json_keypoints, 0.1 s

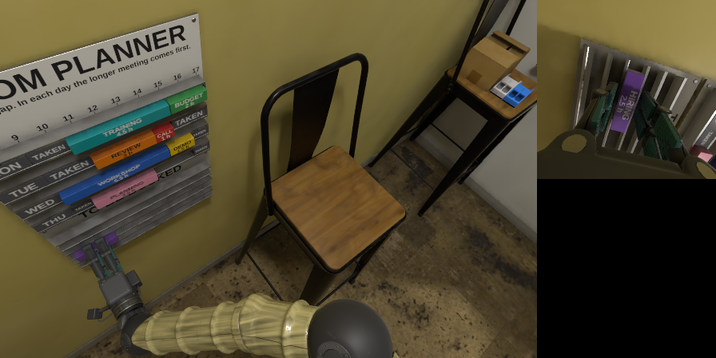R 950 308 818, 95 32 0, 0 0 100, 40. Base. Camera 574 82 1633, 48 -26 -84, -31 -94 11
{"arm": {"points": [836.2, 268.6, 818.7, 949.6, 307.5, 788.2, 949.7, 307.7, 848.5]}, "base": [0.0, 0.0, 0.000]}

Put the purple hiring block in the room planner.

{"arm": {"points": [836.5, 268.7, 819.4, 950.0, 307.6, 808.9, 950.0, 307.6, 829.2]}}
